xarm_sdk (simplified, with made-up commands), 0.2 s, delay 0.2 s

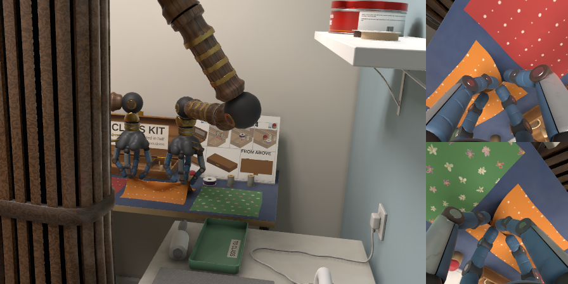R 457 -221 69, 0 0 -100, -6 100 0, 48, tips 0 -30 179, 10 0 178, 0 37 179, -10 0 178. L 443 -10 70, 0 0 -100, -7 100 0, 47, tips 0 30 179, 10 0 178, 0 -37 179, -9 0 178. Base. Camera -1178 -740 673, 94 24 -25, 26 -97 4
right.set_servo_cartesian([456.9, -220.9, 69.4, -179.9, 0.0, -176.3])
right.set_gripper_position(207)
right.move_thumb(0.0, -30.0, 178.8)
right.move_index(9.6, -0.1, 178.3)
right.move_middle(-0.1, 37.2, 179.0)
right.move_ring(-9.5, -0.3, 178.2)
left.set_servo_cartesian([443.3, -10.3, 69.6, -179.9, -0.1, -176.0])
left.set_gripper_position(203)
left.move_thumb(0.0, 29.8, 178.8)
left.move_index(9.9, 0.4, 177.8)
left.move_middle(-0.1, -36.5, 178.9)
left.move_ring(-9.2, 0.4, 177.6)
base.move(0.0, 0.0, 0.0)

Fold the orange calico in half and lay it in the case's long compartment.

right.set_servo_cartesian([461.7, -213.2, 103.7, -176.4, 0.1, -174.8])
right.set_gripper_position(208)
right.move_thumb(0.0, -29.9, 178.8)
right.move_index(5.0, -0.2, 176.0)
right.move_middle(0.0, 37.2, 179.0)
right.move_ring(-5.1, -0.3, 175.9)
left.set_servo_cartesian([446.3, -3.0, 104.0, -183.7, 0.4, -174.6])
left.set_gripper_position(205)
left.move_thumb(0.0, 30.0, 178.9)
left.move_index(5.9, 0.4, 175.8)
left.move_middle(0.0, -36.6, 178.7)
left.move_ring(-4.9, 0.4, 175.3)
base.move(0.1, 0.0, 0.0)
